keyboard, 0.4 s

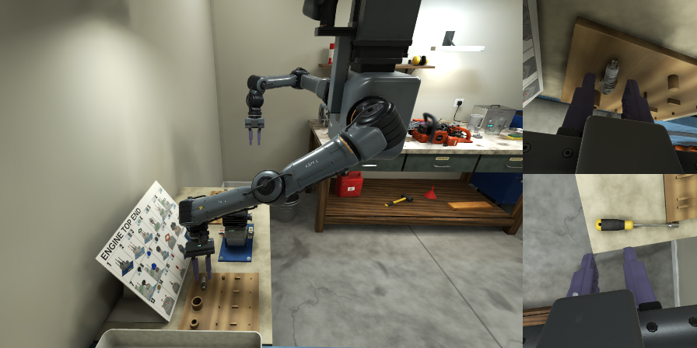R -31 470 1251, 0 97 -26, -100 1 2, 30. L -200 731 636, 12 83 -54, 98 0 21, 31. Base. Camera 772, 0 46 89, 100 0 0

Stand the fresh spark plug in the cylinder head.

L> f11
